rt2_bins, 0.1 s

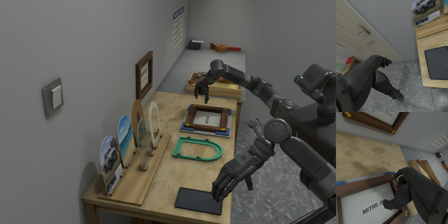R 341 -622 118, -2 6 -100, 27 -96 -6, 47, tips 15 5 123, 15 90 124, 6 43 74, -10 40 66, -21 39 59. L 564 201 193, 0 0 -100, -100 0 0, 96, tips 15 12 123, 21 -106 124, 4 -106 125, -13 -107 122, -28 -104 102. Base. Camera 968 862 804, -26 -86 -43, -96 27 3

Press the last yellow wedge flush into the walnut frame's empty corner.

0 129 138 132 127 128 128 128 128 128 128 128 128 128 128 128 128 128 128 128 128 128 128 128 128 128 128 128 128 0 128 128 128 128 128 128 128 128 128 128 128 128 128 128 128 128 128 128
